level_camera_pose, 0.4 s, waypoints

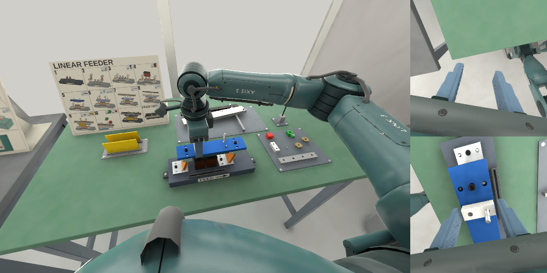R -25 361 321, 0 100 0, -20 0 98, 54. L -463 262 133, -1 100 1, 97 1 -25, 45. Base. Head -11 45. Camera 495, 0 71 71, 100 0 0
R494590330500600500480500598054 L384565283499600501597501475045 B500500500 E500500

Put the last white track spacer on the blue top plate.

R497585331501600500480500598054 L384565283500600501597501474045 E501499
